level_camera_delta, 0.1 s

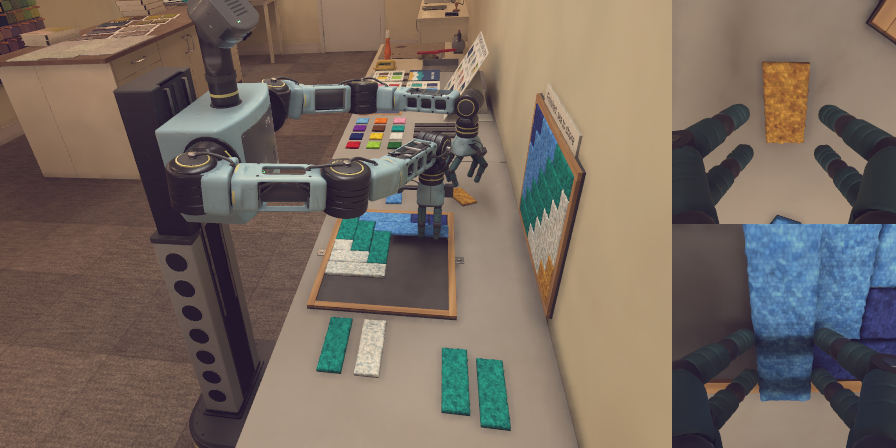R 191 665 1014, 0 100 0, 19 0 98, 43, tips 19 -29 131, 19 30 131, -19 30 131, -19 -29 131. L 325 647 1238, 0 100 0, -96 0 -30, 51, tips 19 34 131, 19 -34 131, -19 -34 131, -19 34 131. Base. Camera 711, -4 53 85, 100 7 0

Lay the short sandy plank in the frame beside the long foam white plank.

R500500498500500500485t500503499i500494499m500494499r500505499 L500499498500500500501t500500500i500501500m500500500r500500500 B500500500
